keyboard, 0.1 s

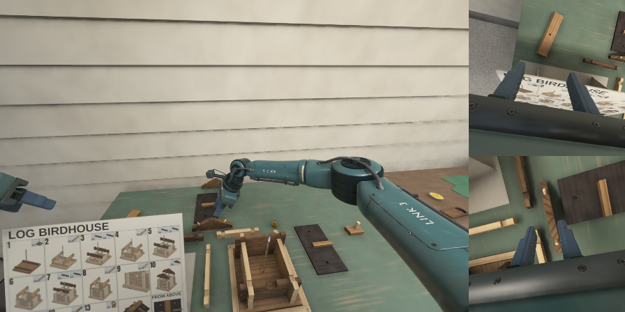R -68 480 427, -44 90 -4, -8 0 100, 32. L -468 276 255, -5 88 46, 99 0 10, 63. Base. Head -7 30. Camera 603, 0 49 87, 100 0 0

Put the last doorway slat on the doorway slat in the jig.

B 4 16 0.0
